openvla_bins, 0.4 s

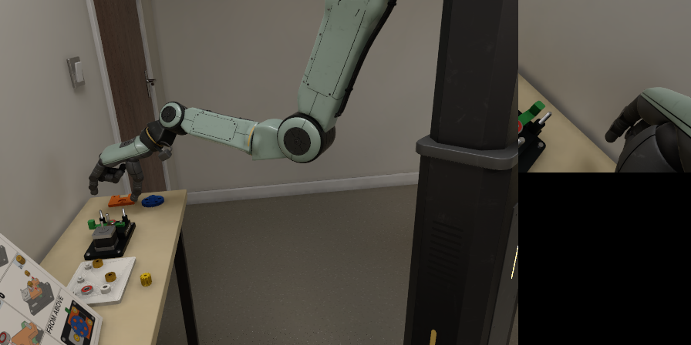R -376 52 1033, -26 86 44, -96 -18 -21, 53, tips 19 8 149, 19 107 150, 8 52 89, -13 49 79. Base. Camera 1313, -6 -93 -36

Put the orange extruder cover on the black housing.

120 128 170 100 136 90 84 128 132 128 128 122 128 128 128 128 128 128 128 128 128 128
